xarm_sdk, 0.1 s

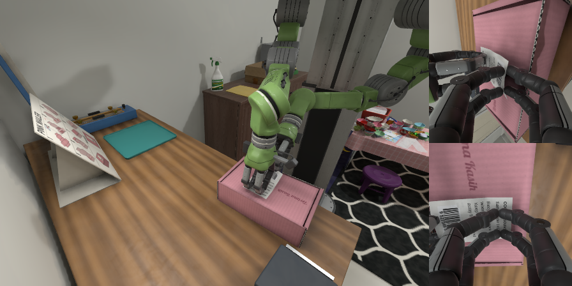R 622 -14 875, 0 1 -100, 100 1 0, 0, tips 18 -9 144, 18 5 144, -18 6 143, -18 -7 144. L 533 -16 890, 76 2 -65, -65 -2 -76, 1, tips 18 15 145, 18 -2 140, -18 -3 141, -18 14 145. Base. Camera 1017 151 1287, -65 -54 -54, -63 77 -1
right.set_servo_cartesian([622.2, -14.5, 874.6, 180.0, -0.5, 90.8])
right.set_gripper_position(0)
right.move_thumb(18.3, -8.8, 143.8)
right.move_index(18.4, 4.9, 143.6)
right.move_middle(-18.4, 5.8, 143.3)
right.move_ring(-18.4, -7.2, 143.5)
left.set_servo_cartesian([532.9, -16.1, 889.6, -130.4, -0.2, -88.3])
left.set_gripper_position(4)
left.move_thumb(18.4, 14.7, 145.0)
left.move_index(18.4, -1.9, 140.4)
left.move_middle(-18.4, -2.5, 140.7)
left.move_ring(-18.4, 13.7, 145.3)
base.move(0.0, 0.0, 0.0)

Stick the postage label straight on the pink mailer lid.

right.set_servo_cartesian([622.9, -15.4, 865.5, 179.8, -0.1, 90.4])
right.set_gripper_position(6)
right.move_thumb(18.3, -9.8, 144.8)
right.move_index(18.4, 7.9, 144.6)
right.move_middle(-18.4, 7.8, 144.3)
right.move_ring(-18.4, -8.2, 144.5)
left.set_servo_cartesian([529.2, -16.7, 890.0, -131.9, -0.2, -88.3])
left.set_gripper_position(8)
left.move_thumb(18.5, 14.8, 144.2)
left.move_index(18.4, -2.0, 140.4)
left.move_middle(-18.4, -2.6, 140.6)
left.move_ring(-18.4, 13.6, 145.6)
base.move(-0.1, 0.1, 0.0)
